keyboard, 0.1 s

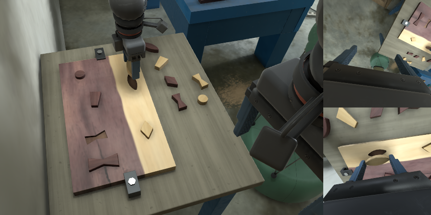R -61 564 589, 0 100 0, 38 0 -93, 67. L 149 298 150, 0 100 0, -46 0 89, 110. Camera 653, 4 79 61, 100 -5 0

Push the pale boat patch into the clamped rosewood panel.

R> f2 x11
